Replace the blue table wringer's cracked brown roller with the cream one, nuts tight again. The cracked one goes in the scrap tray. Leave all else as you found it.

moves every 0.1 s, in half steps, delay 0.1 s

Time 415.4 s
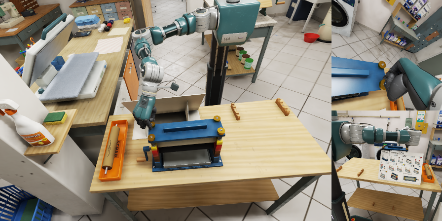C544 R470636368500600500453500411000t521544580i517552626m506543574r490540566l478539560e465588472

R514498548
R537496531
R547498511i500499500
R544500487i499500500
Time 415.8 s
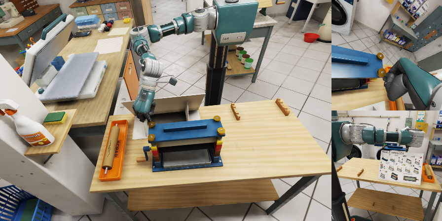C544 R470636376500600500453500412000t521544580i517549625m506543574r490540566l478539560e462587479

R534500468i500501500
R510500461
R488500464i499503501
R469498480i499504502
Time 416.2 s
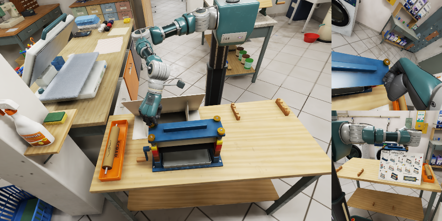C544 R477637370500600500453500412000t521544580i518545623m506543574r490540566l478539560e465588473

R460496492i499505502e501496496
R458496494e500492500
R462496492
R480496494
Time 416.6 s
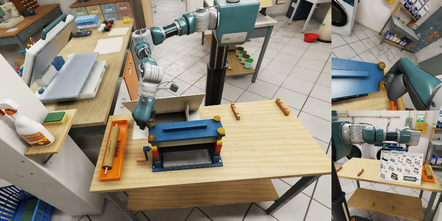C544 R470637366500600500453500412000t521544580i517548625m506543574r490540566l478539560e466588470

Ri500501500
Ri500501500
hold
Ri500502501
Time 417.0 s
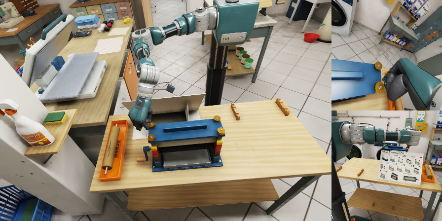C544 R468636365500600500453500412000t521544580i518546624m506543574r490540566l478539560e466588470

R506500509i500502501
R518502517
R516502527
R501500535
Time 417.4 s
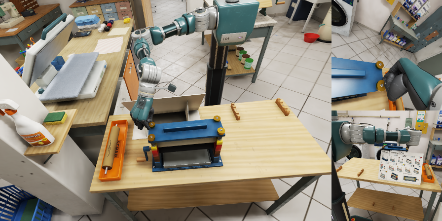C544 R470637367500600500453500412000t521544580i518548625m506543574r490540566l478539560e466588471

R496500540
R505500546i500495499
R525500540
R544500524i501493498
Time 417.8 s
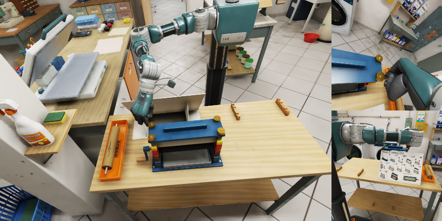C544 R469637374500600500453500412000t521544580i516553626m506543574r490540566l478539560e463587477

R549498500i501493498
R542498475i501496498
R519500463i500499500
R498500462i499503501
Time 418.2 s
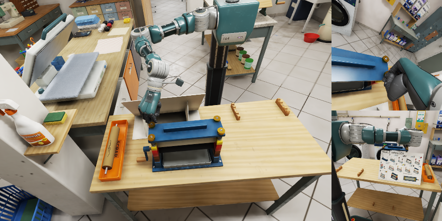C544 R477637373500600500453500412000t521544580i518544623m506543574r490540566l478539560e464588476

R480498471
R464496485i499505502
R462496492i499505502
R463496489i499505502
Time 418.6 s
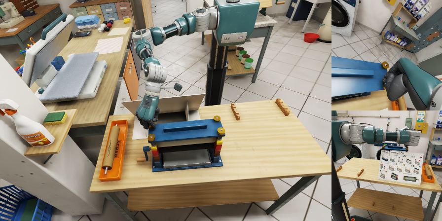C544 R474637366500600500454500411000t521544580i517546624m506543574r490540566l478539560e466589470

R477486488
R494468489
R505454495i500499500
R506454499e501484496
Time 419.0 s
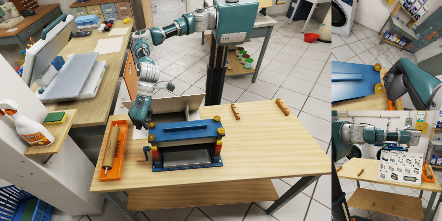C544 R468633364500600500453500412000t521544580i517549625m506543574r490540566l478539560e466588469

R503466504
R501482504
hold
hold
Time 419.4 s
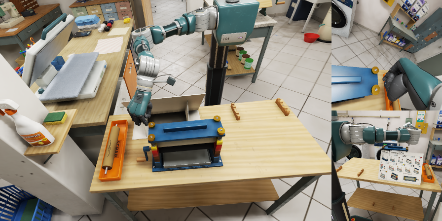C544 R469628364500600500453500412000t521544580i517548625m506543574r490540566l478539560e467586468

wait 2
Rt500501502i500503501m500500501
Rt499498518i499517504m500501512
Rt497481538i500534504m499512532
R502498502t495458539i502547499m499542545
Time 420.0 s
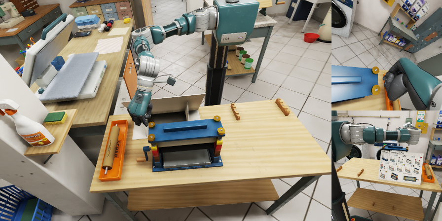C544 R469628364500600500453500412000t521544582i517550625m506543575r490540566l478539560e467586468

Rt496449522i505539496m501554536l501500500
Ri505524495m501547515
Rt499483499i505512497m501526502
Rt499493498
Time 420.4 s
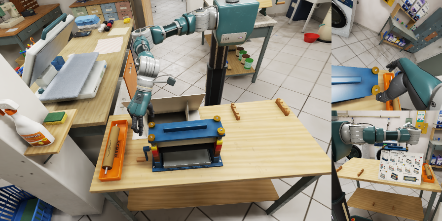C544 R469628364500600500453500412080t516499625i520599626m505590626r490540566l478539560e467586468

hold
Rt500499500
R503498505500488500500t500509502i500493501m500494500
R506500509500464500500t500514502i500488501m500489500
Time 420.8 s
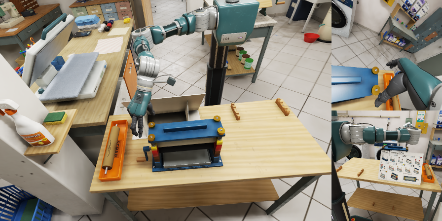C544 R469628364500600500453500412096t515487622i524606624m506606625r490540566l479539560e467586468

R507502515500438500500t500514501i500489500m500488500
R510502518498420500500i500494499m501488500
R510500520498412498500i500493499m501488500
R510502520498408498500i500489500m500488500
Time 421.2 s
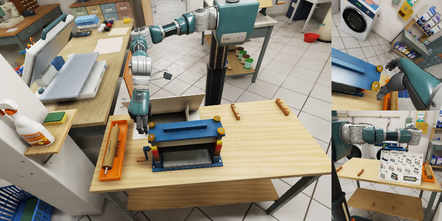C544 R470628366500600500489500401074t515503626i524592626m506593625r490540566l479539560e465586473

R510502518498406498500t500501498i500489500m500488500
R512504518498402500500t500508500i500494500m500495500
R511506516498410500500t500511500i500495500m500496500e524508450
R511514512498428498500t500501500i500499500m500499500e526506450
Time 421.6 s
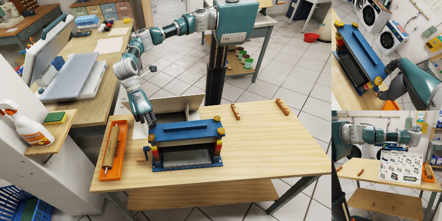C544 R471629369501600499543498410060t515505624i524581626m506579626r490540566l479539560e466589470

R506514509500452498500t500502499i500496499m500495499r500500499l500501499
R503510505500476500500t500502500i500498500m500499500r499500500
R503502504t500505500
Rt500502500m500501500
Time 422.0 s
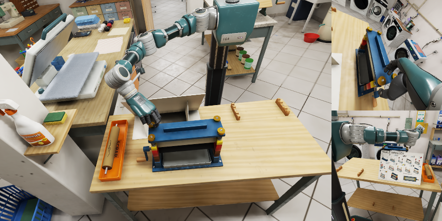C544 R473632371503600498579497438048t515513624i524576625m506575625r490540566l479539559e470590463

Rt500505500i500497500m500498500r500500499
Rt500501500i500499500m499500500r501500500
Rt500502500m500501500
Ri500501500m500501500l500499501
Ri500501500
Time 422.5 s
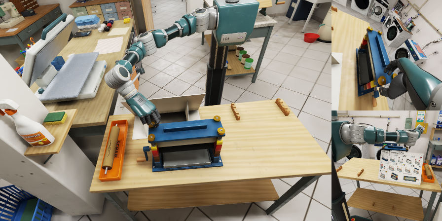C544 R473632371502600498579497438044t515517624i524575625m506576625r491540566l479540559e470590462

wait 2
R503510504
R504522501t500503500i500497500m500497500
R504526501t500508500i500491500m500492500
R504520501t500512500i500488500m500488500
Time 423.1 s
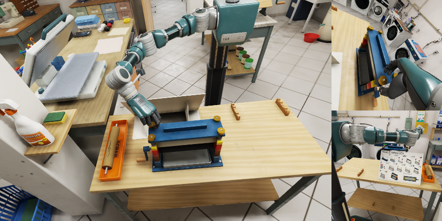C544 R473633371502600498579497438044t515518624i524576625m506576625r491540566l478539560e470591462

R503510504t500503500i500498500m500498500
Rt501514496i499493498m500493497r499501498l501501498
Rt502526491i498487496m499488495r500500497
Rt504534486i498482494m499483493r500500497l501500497
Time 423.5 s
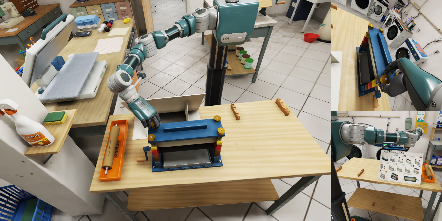C544 R473637370502600498579497438025t515527624i523567625m506567625r490540566l479539559e470592462

Ri498482494r500500497l501500497
R503498504500504500500m500485494r500500497
R505498503500530500500t504532486r500500497l500500498
R505498503500558500500r500500497l500500498
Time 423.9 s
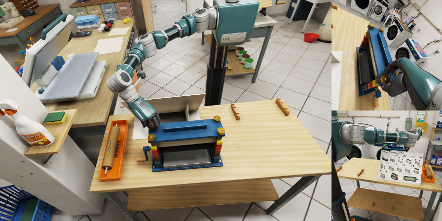C544 R473637371502600498578497438020t515530623i524565625m505565624r490540561l479539556e470592463

R503498504498578500500t504531487i497484495l500500498
R505498503498584500500t504529488i497485495m500486494r500501497l500501498
R505498503498584500500t503528489m500487495l500501498
R504498501500582500500t503526490i498486495m500488495
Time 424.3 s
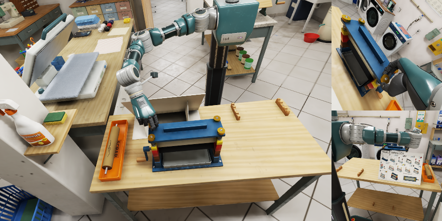C544 R473637371501600498541497409020t515530623i524565625m506565624r491540558l479540553e464590474

R504498501500584500500t503525491r499501499l500501499e495486513
R504498501500586500500t504524491l500501499
R504498501500588500500i497488496r499501499
R504498501500588500500r500502499
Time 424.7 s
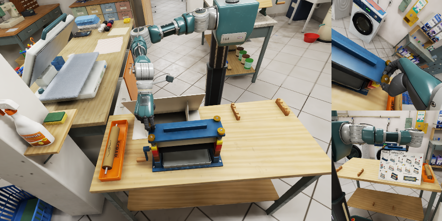C544 R473637371500600498485498401020t514530624i525564625m506565625r490541557l478541551e463588478

R502496502498588500500
R502496502498588500500t506525491i498486496
R502496502500584500500e530506437
R502496502502578502500
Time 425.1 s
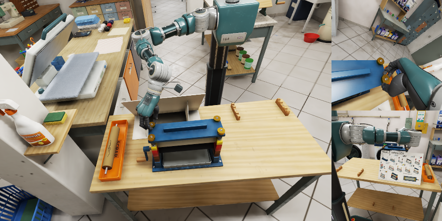C544 R473637370499600497432497427021t512530623i524565625m506566625r490543556l478541551e466589470

R502496502502554502500
Rt510524492i497488496
R501496504500506500500t512522492i497489496m500489495
Rt512521493i497490496m500489496
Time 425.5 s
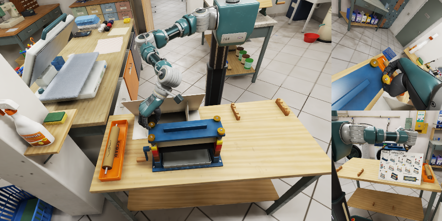C544 R473637370497600499410497457020t510530623i524564625m506566625r490543556l478541551e470590462

hold
Rt511523492i498489496
R502496502500504500500t511525491i498487496m499488495
R502496502500516500500t511526490
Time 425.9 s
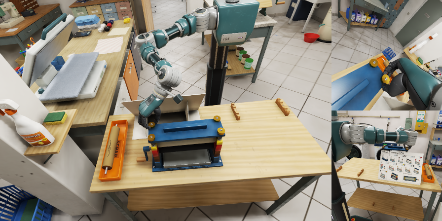C544 R473637370497600499410497457021t512529624i524564625m507565625r490543556l478541551e470590462

R502496502500532500500t512526490
R502496502500544500500
R502496502498546500500e526498460
R502496502498532500500t512525491
